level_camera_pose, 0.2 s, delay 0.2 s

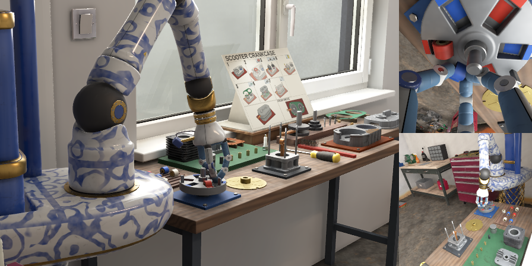R 52 511 1737, 20 98 -4, 19 0 98, 12, tips 0 -24 147, 7 5 147, -7 5 147. Base. Camera 567, 0 22 98, 100 -1 0
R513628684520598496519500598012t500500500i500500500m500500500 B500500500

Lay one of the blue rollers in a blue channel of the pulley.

R513628684520598496519500598020t500496498i504502500m496502500
